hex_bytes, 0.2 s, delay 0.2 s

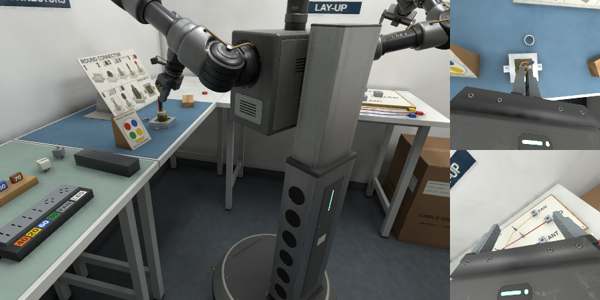R 813 33 1414, 31 47 82, 83 29 -48, 110. L -255 317 1096, -42 88 24, 48 -1 88, 5. Base. Camera 1292, 1 45 89, 100 -1 0

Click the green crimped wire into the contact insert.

8008008008008008000007E1801837800800800FFF800800800
